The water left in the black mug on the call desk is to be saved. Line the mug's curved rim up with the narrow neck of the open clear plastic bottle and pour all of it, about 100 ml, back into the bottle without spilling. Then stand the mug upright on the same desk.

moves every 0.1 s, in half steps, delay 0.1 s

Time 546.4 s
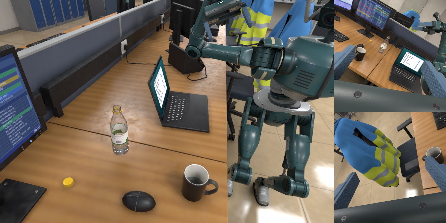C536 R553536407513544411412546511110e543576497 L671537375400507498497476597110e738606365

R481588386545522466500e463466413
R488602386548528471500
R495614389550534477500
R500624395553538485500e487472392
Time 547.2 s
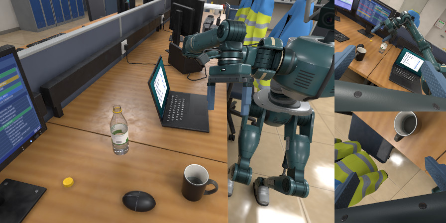C536 R550582363500590456451538579110e534562455 L671537375400507498497476597110e738606365

R498604460530540525500e523484408
R497588468523534530500e526490416
R493572476517530532500e527494427
R492558481511524529500e527496437
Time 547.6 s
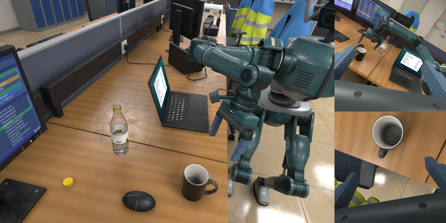C536 R550605353474595482473510596110e539559435 L671537375400507498497476597110e738606365

R493546483505520528500e526494447
R494532487503514525500e523496457
R494520492503510518500e517498471
R498510497501506509500
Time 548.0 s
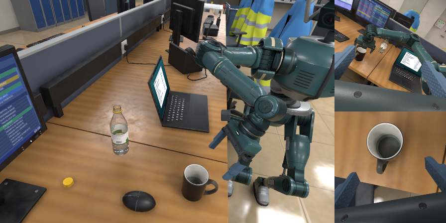C536 R548616349453588493487501599110e545558423 L671537375400507498497476597110e738606365

R499504498
hold
hold
hold
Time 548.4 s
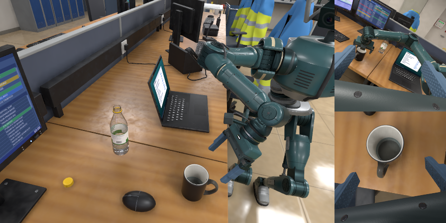C536 R548617349449586495490500599110e546558421 L671537375400507498497476597110e738606365

R496508498
R488520496
R474538494498498501500
R463552492
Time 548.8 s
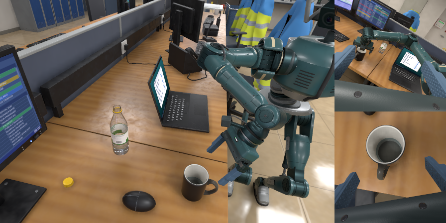C536 R546620348449586495489500599110e546559421 L671537375400507498497476597110e738606365

R454564491
R454568491
R461560493
R471544493
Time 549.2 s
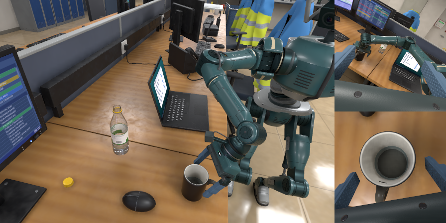C536 R537634346449586494489500599110e545565420 L671537375400507498497476597110e738606365

R480532497
R487522499
R490514500
R494508499
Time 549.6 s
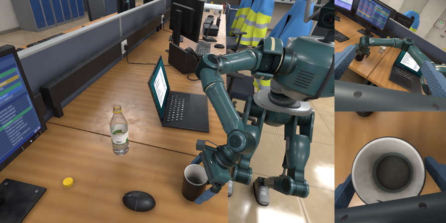C536 R532640346449586494488500599110e545569420 L671537375400507498497476597110e738606365

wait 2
R500500500
hold
R500500500500500500460
R500500500500500500460
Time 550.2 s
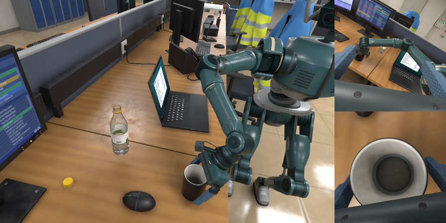C536 R532641346449586494488500599110e545569420 L671537375400507498497476597110e738606365

R500500500500500500460
R500500500500500500460
R500500500500500500460
R500500500500500500460
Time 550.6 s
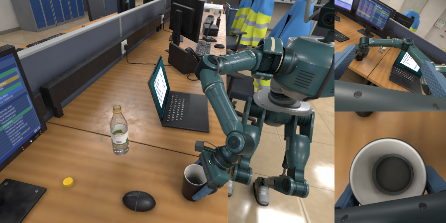C536 R532641346449586494488500599077e545569420 L671537375400507498497476597110e738606365

R500500500500500500490
R500500500500500500490
R500498500500500500490
R500488500
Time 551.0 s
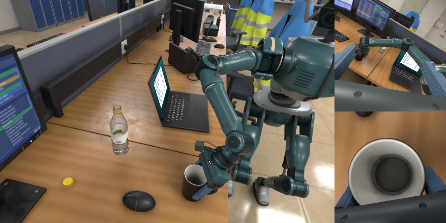C536 R532641346449586493488501599077e545569420 L671537375400507498497476597110e738606365

R500472500e500480503
R498444501
R498420504500498500500
R490402507500494500500
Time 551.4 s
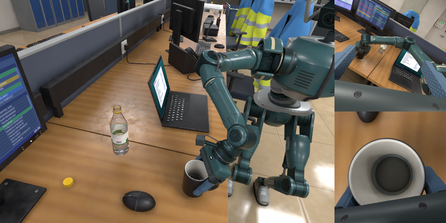C536 R532633346449586494488500599077e545566421 L671537375400507498497476597110e738606365

R485394510500488500500
R482390513500480500500
R476390514500474500500
R468396520500468500500
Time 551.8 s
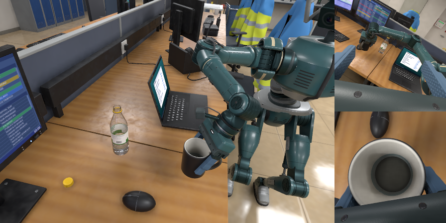C536 R528610348450586488477500597077e542559428 L671537375400507498497476597110e738606365

R458404527498466501500e482480564
R446416538498464501500e482488571
R438428544500462500500
R431442551504462499500
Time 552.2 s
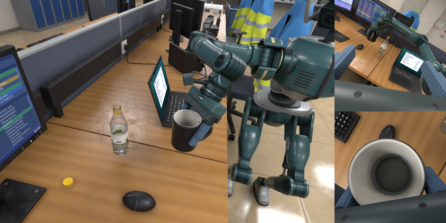C536 R518591355455586475452500588077e538555442 L671537375400507498497476597110e738606365

R428452553508464501500
R427460556512464504500
R427466556516466506500
R427470556519468506500
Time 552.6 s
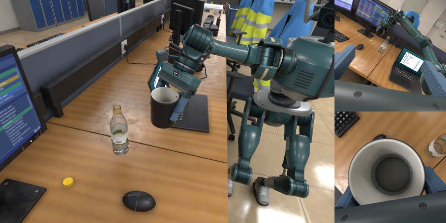C536 R502581367462588470430494571077e535557454 L671537375400507498497476597110e738606365

R427474556520468508500
R424478556522470511500
R423480557524472513500
R421484558523474516500e502488503
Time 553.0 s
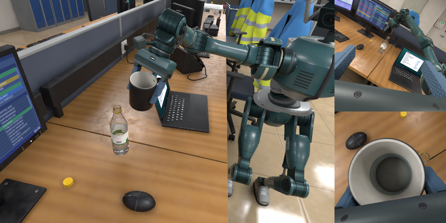C536 R485576379463590476417479551077e535557456 L671537375400507498497476597110e738606365

R419492562524476517500e502488503
R416506564524480517500
R418520560521484517500
R431534551519490516500
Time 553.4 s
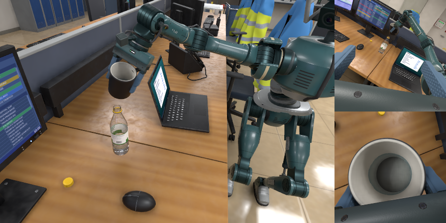C536 R467576393456588485413462532077e535555456 L671537375400507498497476597110e738606365

R446542541516494513500
R462544526511498509500
R475544520506500505500
R485538513
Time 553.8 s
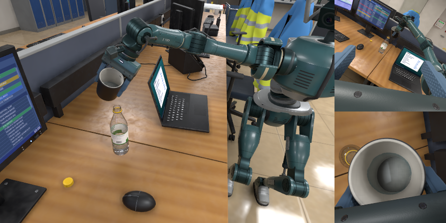C536 R456586401449586492416452524077e535558458 L671537375400507498497476597110e738606365

R490530507501500502500
R495520503501500502500
R497514502
hold
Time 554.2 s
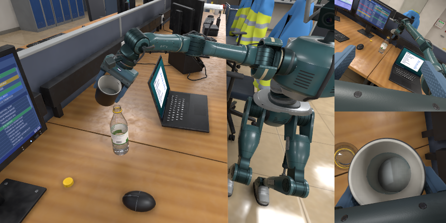C536 R454592403448585493416451524077e534561459 L671537375400507498497476597110e738606365

hold
R503496500
hold
hold
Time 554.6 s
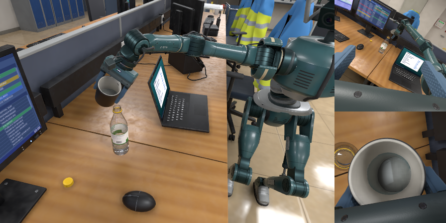C536 R454593403448585493416451524077e534561459 L671537375400507498497476597110e738606365

hold
hold
hold
R502496499
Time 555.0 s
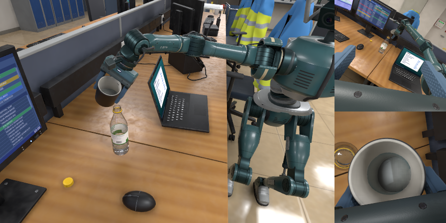C536 R454593403448585493416451524077e534561459 L671537375400507498497476597110e738606365

hold
hold
hold
R500496500501500502500
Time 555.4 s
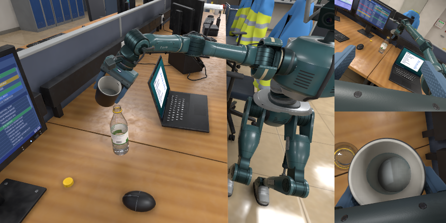C536 R454593403448585493416451524077e534561459 L671537375400507498497476597110e738606365

R500496500505500504500
R501498502506500505500
R501500502507500507500
R500500503510500508500
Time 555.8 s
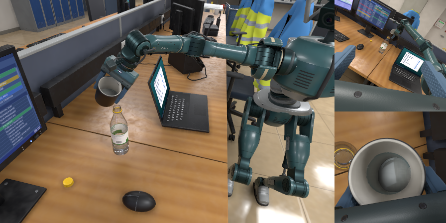C536 R454593403446584496418448522077e534561459 L671537375400507498497476597110e738606365

R502500499511500509500
R502500499514500512500
R501502502515500511500
R500500500515500511500
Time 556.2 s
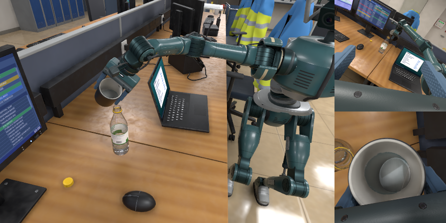C536 R453594403439579504422440517077e534562459 L671537375400507498497476597110e738606365

R502498499515500511500
R503498500512500511500
R502498499512500511500
R500498500511500509500
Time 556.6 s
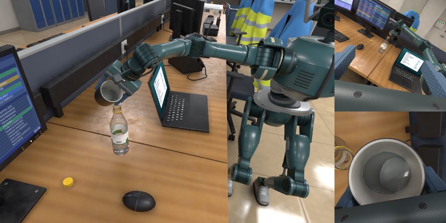C536 R454594403433574512427432510077e534562458 L671537375400507498497476597110e738606365

R502498499510500508500
R503496500506500505500
R502496499505500504500
hold
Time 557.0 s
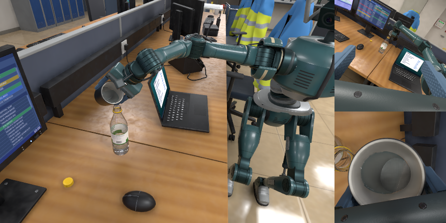C536 R454594402430569516431428506077e534562457 L671537375400507498497476597110e738606365

hold
hold
hold
hold
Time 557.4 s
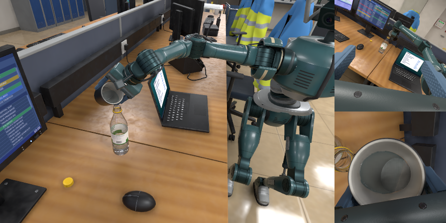C536 R454594402429569517431428505077e534562456 L671537375400507498497476597110e738606365

hold
hold
R501496502501500502500
R501496502502500503500
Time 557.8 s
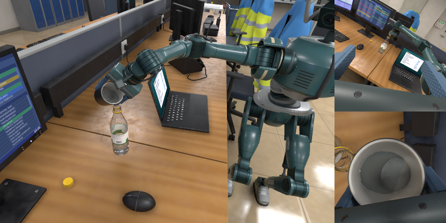C536 R454594402429569517431428505077e534562456 L671537375400507498497476597110e738606365

R501496502503500505500
R498496501505500504500
R500498500504500502500
R500498500504500502500
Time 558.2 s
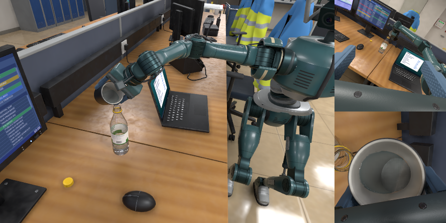C536 R453594403428567519433426503077e534562456 L671537375400507498497476597110e738606365

R501496502505500504500
R501494502505500504500
R502494499503500505500
R502496499502500503500
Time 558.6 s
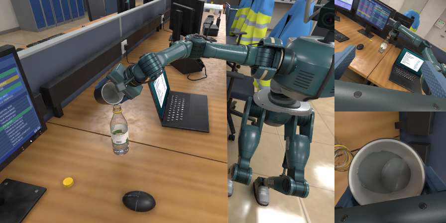C536 R453593403426564521434425501077e534562456 L671537375400507498497476597110e738606365

R502496499504500502500
R500496500504500502500
R500496500502500503500
R502496499502500503500
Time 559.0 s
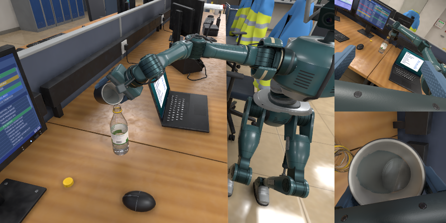C536 R453593403425563522436423499077e534562455 L671537375400507498497476597110e738606365

R502496499504500502500
R502496499504500502500
hold
R503496500502500503500
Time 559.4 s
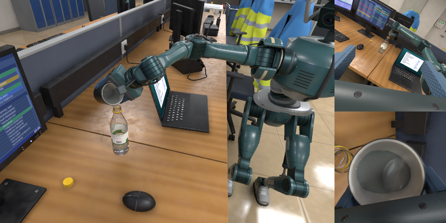C536 R453593403424561523437422498077e534562455 L671537375400507498497476597110e738606365

hold
R500494500502500503500
R500494500504500502500
hold
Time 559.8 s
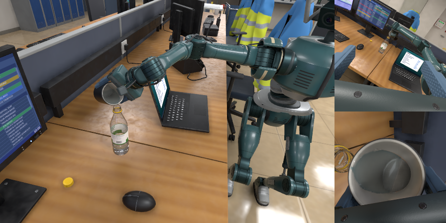C536 R453592403423559524438421496077e534562455 L671537375400507498497476597110e738606365

R502496499502500503500
R500496500502500503500
Re502492499
R501496502504500502500
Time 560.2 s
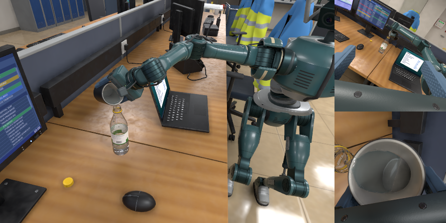C536 R453592402422558525439421495077e534562454 L671537375400507498497476597110e738606365

R503494500
R502496499502500503500
R502496499502500503500
hold
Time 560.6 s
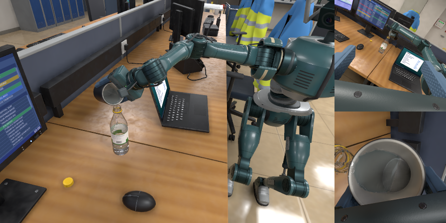C536 R453592402421556526441420493077e535561454 L671537375400507498497476597110e738606365

R500496500503500500500
R500496500504500502500
hold
R502496499502500503500
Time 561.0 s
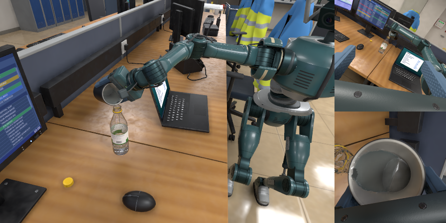C536 R453591402421554528442419492077e535560453 L671537375400507498497476597110e738606365

R502496499502500503500
R502496499502500503500
R503496500504500502500
R503496500
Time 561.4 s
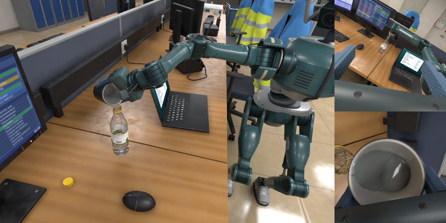C536 R454591402420552529443418491077e535561453 L671537375400507498497476597110e738606365

R502496499502500503500
R500496500502500503500
R500496500504500502500
hold
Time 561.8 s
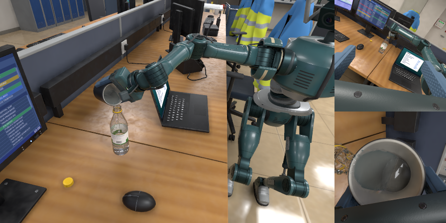C536 R454591402419551530444418489077e535561453 L671537375400507498497476597110e738606365

R502496499502500503500
R503496500502500503500
R503496500504500502500
hold
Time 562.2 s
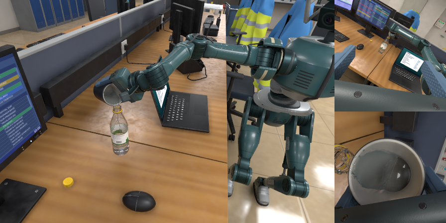C536 R454590402418549530446417487077e535560452 L671537375400507498497476597110e738606365

R500496500501500502500
R500496500502500503500
hold
hold
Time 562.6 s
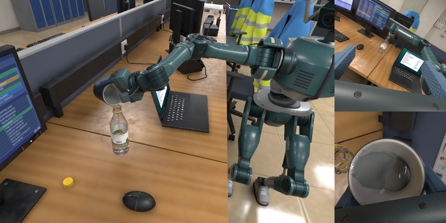C536 R454590402418547531447416486077e535560452 L671537375400507498497476597110e738606365

hold
hold
hold
hold
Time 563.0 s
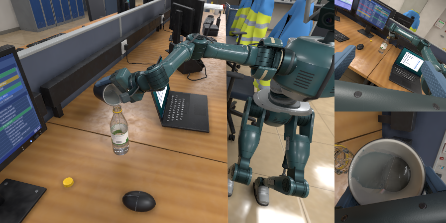C536 R454590402418547531447416486077e535560452 L671537375400507498497476597110e738606365

hold
R502496499
R502496499503500500500
R500496500504500502500
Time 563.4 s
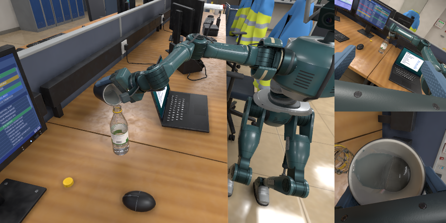C536 R454590402418547531447416486077e535560452 L671537375400507498497476597110e738606365

R500496500
R500496500502500503500
R502496499
R502496499504500502500
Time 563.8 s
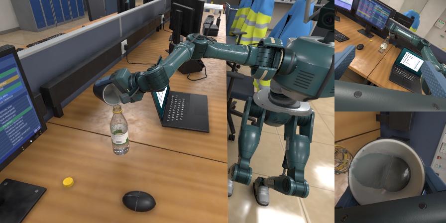C536 R454589402417545532448416484077e535560451 L671537375400507498497476597110e738606365

R502496499504500502500
hold
R503496500502500503500
hold
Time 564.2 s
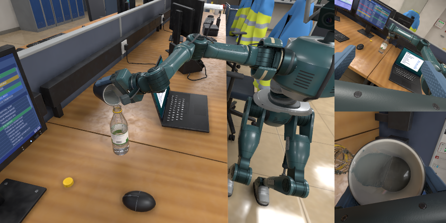C536 R454589402416544533449416483077e535560451 L671537375400507498497476597110e738606365

R500496500504500502500
R500496500504500502500
hold
R502496499502500503500
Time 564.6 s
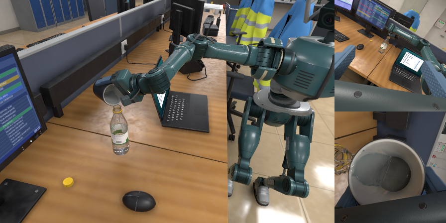C536 R454589402416541534451415481077e535560450 L671537375400507498497476597110e738606365

hold
R502496499504500502500
R501496502504500502500
R500496500502500503500
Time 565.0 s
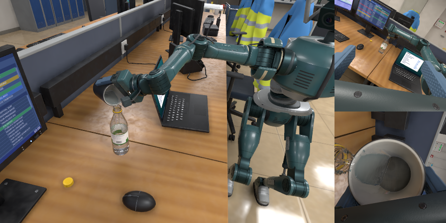C536 R454588402415539535452415479077e535560450 L671537375400507498497476597110e738606365

R500496500502500503500
R502496499504500502500
R502496499504500502500
R502496499502500503500
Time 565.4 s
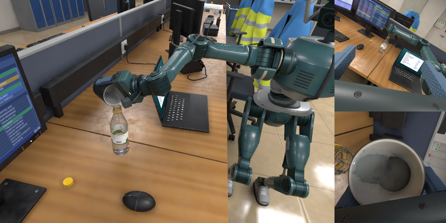C536 R454588402414537536453415477077e535560450 L671537375400507498497476597110e738606365

R502496499502500503500
R502496499504500502500
R500496500504500502500
R501496502502500503500
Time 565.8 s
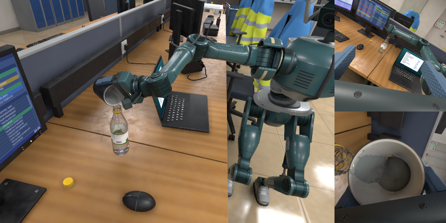C536 R454588401414535537455414475077e535560449 L671537375400507498497476597110e738606365

R503496500502500503500
R502496499504500502500
R502496499505500504500
hold
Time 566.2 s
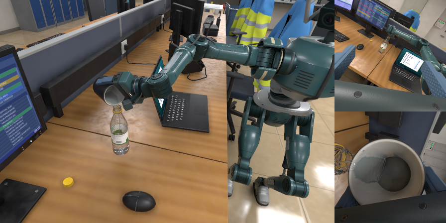C536 R454587401413532537457414473077e535560449 L671537375400507498497476597110e738606365

R502496499504500502500
R502496499505500504500
R502496499505500504500
R502496499505500504500
